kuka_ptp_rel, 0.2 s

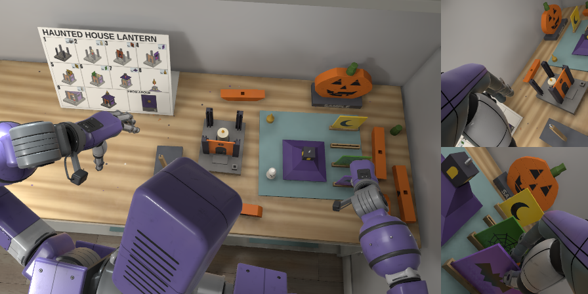R joints 76 89 -65 108 48 -39 24, 499 -467 108, 15 -33 -93, 98 20 9, 0, tips 16 41 124, 22 56 124, 4 55 122, -10 40 66. L joints 136 66 -54 131 106 -97 46, 351 180 411, 0 0 -100, -91 42 0, 96, tips 15 12 123, 21 -106 124, 4 -106 125, -13 -107 122. Torso joints 415. Base. Camera 111 -113 1146, 36 8 -93, 20 -98 0

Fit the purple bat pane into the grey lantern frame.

R: PTP_REL {A1 0.24, A2 0.21, A3 0.28, A4 0.23, A5 0.60, A6 -0.38, A7 -0.45}
